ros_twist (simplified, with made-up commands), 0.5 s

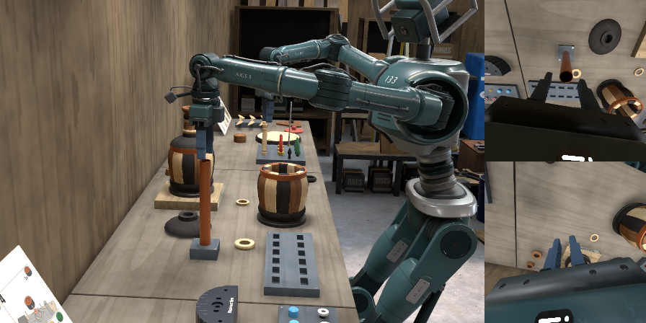R 467 -267 252, 3 2 -100, -51 86 1, 17. L 602 302 278, 0 1 -100, -16 -99 -1, 50. Base. Camera 416 1632 634, 7 -96 -27, -100 -8 2

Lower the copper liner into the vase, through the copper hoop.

right_twist: {linear: {x: 0.000, y: 0.000, z: 0.000}, angular: {x: 0.00, y: 0.00, z: 0.00}}
right_gripper: {position: 0.017}
left_twist: {linear: {x: -0.001, y: -0.003, z: -0.055}, angular: {x: 0.00, y: 0.00, z: 0.00}}
left_gripper: {position: 0.050}
cmd_vel: {linear: {x: 0.000, y: 0.000}, angular: {z: 0.000}}
